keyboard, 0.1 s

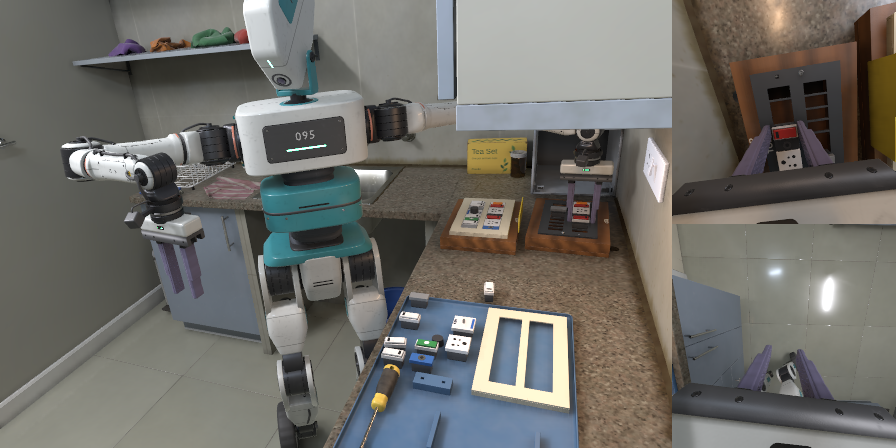R -367 491 878, 0 100 0, -87 0 49, 46. L 649 608 1288, 0 100 0, -90 0 44, 49. Base. Camera 666, -4 39 92, 99 11 0

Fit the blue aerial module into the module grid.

L> r3 z10
